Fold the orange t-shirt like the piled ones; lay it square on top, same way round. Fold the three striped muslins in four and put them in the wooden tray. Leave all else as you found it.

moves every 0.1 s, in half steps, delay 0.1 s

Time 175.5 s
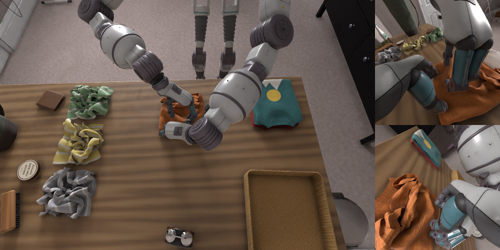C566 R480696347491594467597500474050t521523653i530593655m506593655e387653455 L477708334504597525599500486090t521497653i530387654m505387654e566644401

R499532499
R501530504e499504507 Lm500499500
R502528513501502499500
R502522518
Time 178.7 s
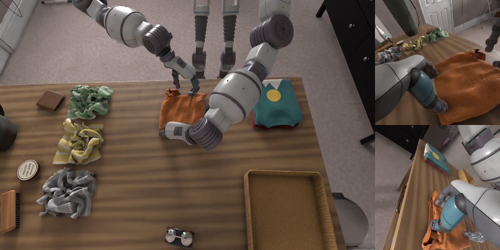C566 R484699386492598483590500457050t521523653i530593655m506593655e376654475 L477708334504597525599500486090t522497654i530387654m506387655e566644402

R497486503e496488493
R501492501e496490493
Re499496496
hold
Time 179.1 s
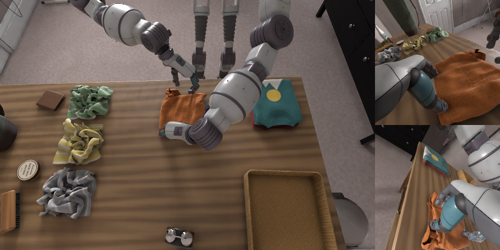C566 R484697386492598484590500457050t521523653i530593655m506593655e375651474 L477708334504597525599500486090t522497654i530387654m506387654e566644401

hold
Lt499500499
hold
R499500499
R494498497503504500500 Lm500500501
R490496496503510500500
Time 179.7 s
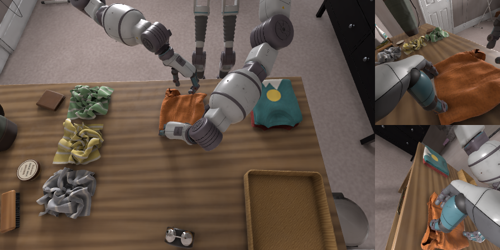C566 R484697386492598484590500457050t521523653i530593655m506593655e375651474 L477708334504597525599500486090t521497653i530387654m506387654e566644401

R487492493504518501500
R481490490506522500500
R477486489507526501500 Lt500500501
R473486488509530503500
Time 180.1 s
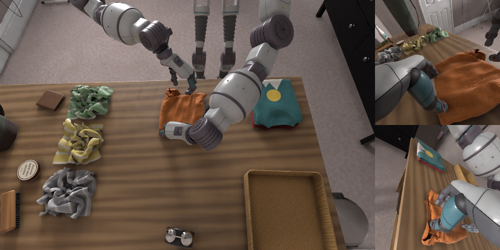C566 R480695385491599489584502446050t521523653i530593655m506593655e375651474 L477708334504597525599500486090t521497653i530387654m506387655e566644401

R474486486509532503500
R473486485508532500500 Lm500499499
R473488485508532500500
R471490483510532501500
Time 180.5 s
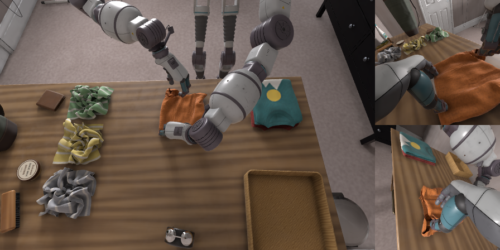C566 R476693383489599496573506432050t521523653i530593655m506593655e375650474 L477708334504597525599500486090t521497654i530387654m506387655e566644401

R473494482510530501500 Lm499500500
R471498481508530500500
R471502481510530498500
R471504478510532498500 Lt500500499
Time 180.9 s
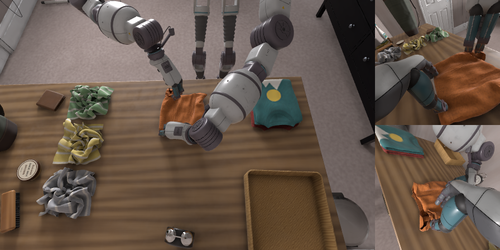C566 R469691379490599507554511417050t521523653i530593655m506593655e376650473 L477708334504597525599500486090t521497654i530387654m505386654e566644401

R471510478510530498500
R474520478508528500500
R480532483506520500500 Lm500500501
R489538489503512500500
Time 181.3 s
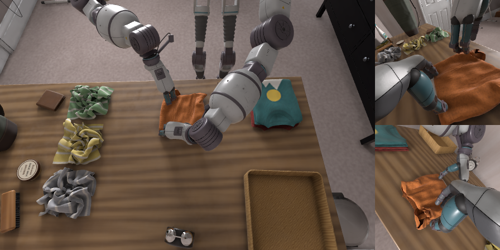C566 R464694375493599515537517408050t521523653i530593655m506593655e377652471 L477708334504597525599500486090t521497653i530387654m505386654e566644401

R494536494
R499528496500502500500 Lm501500500
R500516497 Lt499500501
hold
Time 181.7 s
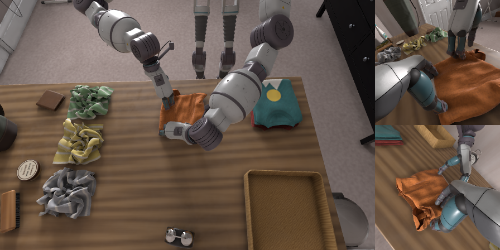C566 R463700374494598517533518407050t521523653i530593655m506593655e378654472 L477707334504597525599500486090t521497653i530387654m506387655e566644401

hold
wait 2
R500504503 Lm499500499
R501508504
R502514510e496496507
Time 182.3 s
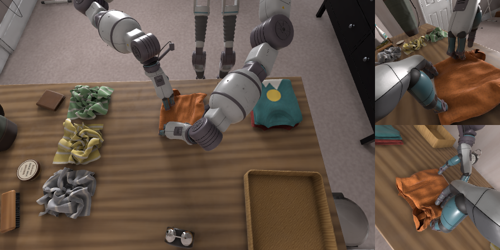C566 R463701374494598516533518407050t521523653i530593655m506593655e378655472 L477708334504597525599500486090t521497654i530387654m506387655e566644401

R503516514 Lt500500499
R503516520
R505514524
R503508528 Lm500500501
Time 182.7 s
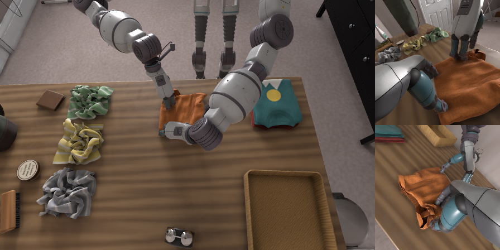C566 R463703376494598516533518407050t521523653i530593655m506593655e377654474 L477707334504597525599500486090t521497653i530387654m506387654e566644402

R502504530 L500500500
R503502531
R502502530
R503502531
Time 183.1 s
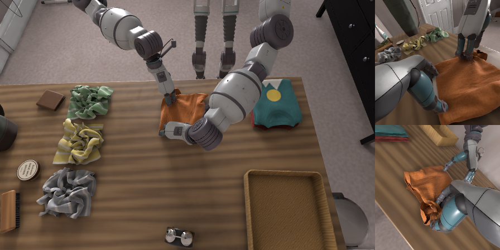C566 R464705383494598516533517407050t521523653i530594655m506594655e375654478 L477708334504597525599500486090t521497653i530387654m506387655e566644402

R503504531
R503502531 Lt500501501
R502502530
R502504530i500499499
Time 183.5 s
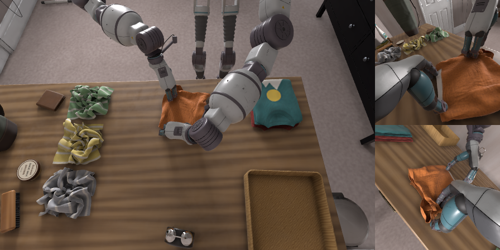C566 R465705389494599516533517407050t521523653i530594655m506594655e373653481 L477708334504597525599500486090t522497653i530387654m506387655e566644402

R503506531i500498499 Lt499501500
R505504530
R505504530
R503504531 Lt500500499
